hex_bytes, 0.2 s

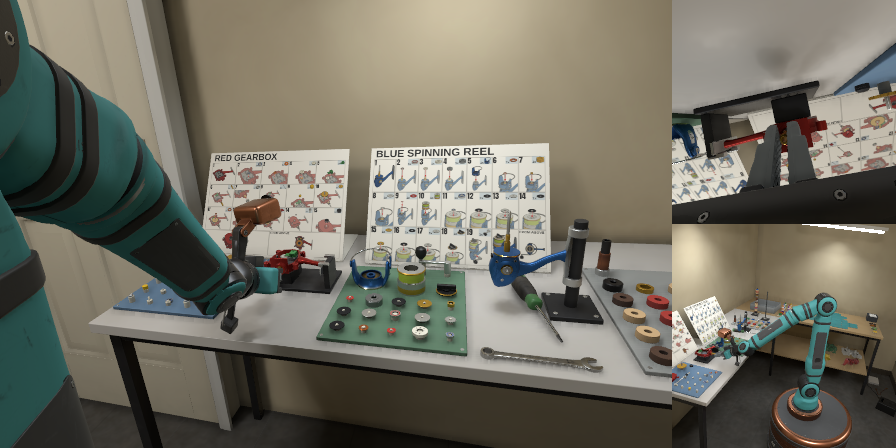R -164 383 777, 25 43 87, -96 0 27, 8. Base. Camera 430, -2 33 94, 100 7 0

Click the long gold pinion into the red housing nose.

7C4802883800800800FF2800800800
